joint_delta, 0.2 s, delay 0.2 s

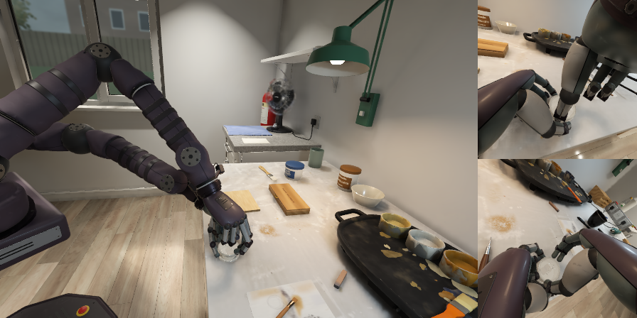R joints -21 56 -74 113 23 10 41, 410 -584 43, -1 1 -100, 4 -100 -1, 48, tips 15 10 140, 24 73 141, 6 72 141, -9 32 70, -22 32 62. L joints -37 105 54 43 -56 17 39, 415 -583 13, -52 -56 -64, -73 68 0, 30, tips 15 -9 140, 14 -72 141, 7 -38 65, -9 -36 58, -23 -36 52. Torso joints 505. Camera 30 -852 458, 78 51 -35, 56 -83 4

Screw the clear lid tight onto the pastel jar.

R686194737600186285226490t500509499i500496499m500496499r500500499l500500499 L500500500500500500500485t500481498i502519495m500500500r500501501l500500500
